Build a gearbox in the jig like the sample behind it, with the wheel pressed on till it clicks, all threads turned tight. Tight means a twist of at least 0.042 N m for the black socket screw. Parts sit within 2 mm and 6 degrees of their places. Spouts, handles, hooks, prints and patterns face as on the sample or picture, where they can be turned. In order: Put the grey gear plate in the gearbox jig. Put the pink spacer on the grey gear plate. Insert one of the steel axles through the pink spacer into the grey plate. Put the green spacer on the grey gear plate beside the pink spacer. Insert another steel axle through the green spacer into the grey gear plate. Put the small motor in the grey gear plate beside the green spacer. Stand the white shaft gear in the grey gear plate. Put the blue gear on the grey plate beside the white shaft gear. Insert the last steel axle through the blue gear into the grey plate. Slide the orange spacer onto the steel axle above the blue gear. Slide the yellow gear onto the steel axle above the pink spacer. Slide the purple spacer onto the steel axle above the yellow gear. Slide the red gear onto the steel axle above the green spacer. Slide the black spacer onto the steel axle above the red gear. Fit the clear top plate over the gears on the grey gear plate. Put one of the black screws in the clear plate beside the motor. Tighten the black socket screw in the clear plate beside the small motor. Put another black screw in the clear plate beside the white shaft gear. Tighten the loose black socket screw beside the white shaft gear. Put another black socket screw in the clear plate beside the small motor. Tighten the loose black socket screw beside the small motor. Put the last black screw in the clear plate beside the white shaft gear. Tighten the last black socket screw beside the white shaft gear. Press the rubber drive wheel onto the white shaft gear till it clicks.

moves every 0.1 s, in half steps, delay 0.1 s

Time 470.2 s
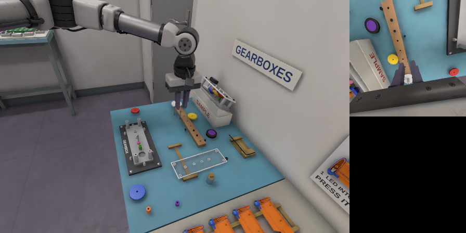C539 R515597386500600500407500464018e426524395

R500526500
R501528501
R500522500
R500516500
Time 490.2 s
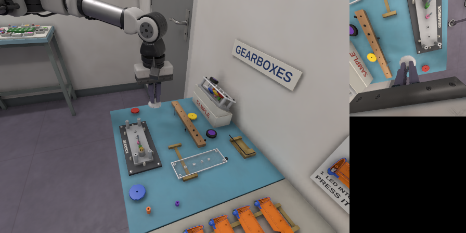C539 R488587376501600501407501464008e400514401

R443512429
R457530444
R475548468
R487556485
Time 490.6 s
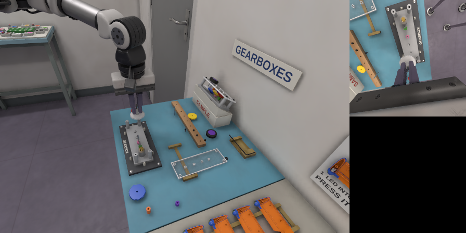C539 R477591363500600500407500464008e397516401

R497546494
R500530497
R501514501
hold
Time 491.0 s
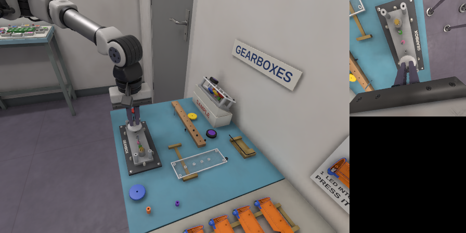C539 R476599362500600500407500464008e398519401

hold
R500500500
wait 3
R500502500
R500504500
R500508500
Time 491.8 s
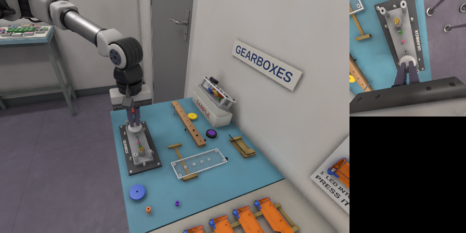C539 R477599362500600500407500464008e398519401

R500512500
R499512499
R500512500
R500512500
